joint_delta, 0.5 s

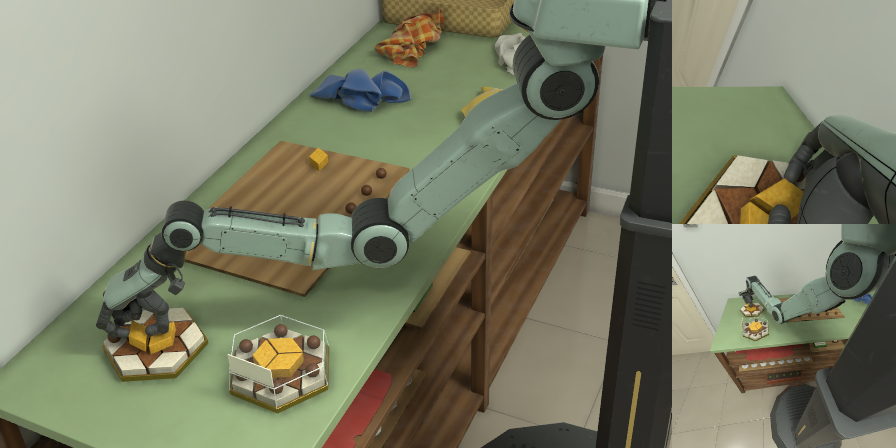R joints -25 40 64 0 -67 -1, 754 341 826, 1 0 -100, 90 44 1, 16, tips 23 31 128, 24 80 130, 8 53 78, -13 50 69. Torso joints 582. Base. Camera -228 1336 1996, 39 -72 -58, -90 -42 -8

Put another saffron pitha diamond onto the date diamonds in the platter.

R500500501500500500501t500499500i500501500m500500500r500500500 B500500500
